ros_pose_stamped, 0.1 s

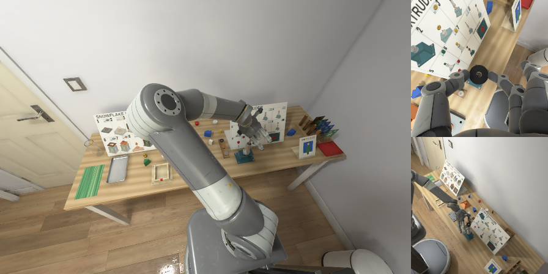R 507 -248 1047, 20 -51 -84, -93 -38 0, 38, tips 0 -34 176, 30 95 176, 0 28 178, -30 96 176. Camera 15 140 1697, 62 -14 -77, -22 -98 0
pose: {position: {x: 0.5071, y: -0.2479, z: 1.0474}, orientation: {x: 0.795, y: -0.536, z: 0.235, w: 0.160}}
gripper: {position: 0.0384}
thumb: {thumb_x: 0.0000, thumb_y: -0.0336, thumb_z: 0.1758}
index: {index_x: 0.0303, index_y: 0.0951, index_z: 0.1758}
middle: {middle_x: 0.0000, middle_y: 0.0282, middle_z: 0.1778}
ring: {ring_x: -0.0303, ring_y: 0.0959, ring_z: 0.1762}

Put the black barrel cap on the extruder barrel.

pose: {position: {x: 0.5073, y: -0.2469, z: 1.0414}, orientation: {x: 0.795, y: -0.535, z: 0.235, w: 0.160}}
gripper: {position: 0.0237}
thumb: {thumb_x: 0.0000, thumb_y: -0.0269, thumb_z: 0.1741}
index: {index_x: 0.0303, index_y: 0.0950, index_z: 0.1759}
middle: {middle_x: 0.0000, middle_y: 0.0193, middle_z: 0.1750}
ring: {ring_x: -0.0303, ring_y: 0.0958, ring_z: 0.1762}
